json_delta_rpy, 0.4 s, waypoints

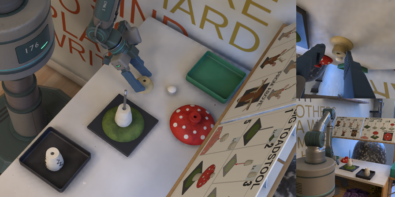R 495 199 34, 62 27 -73, -39 92 0, 56. Camera 997 -574 1317, -29 46 -84, 77 63 8

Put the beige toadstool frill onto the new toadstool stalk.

{"arm": {"position": {"x": 4.1, "y": -1.3, "z": -3.0}, "rotation": {"roll": -0.1, "pitch": 0.1, "yaw": -0.4}, "grip": 0.38}}
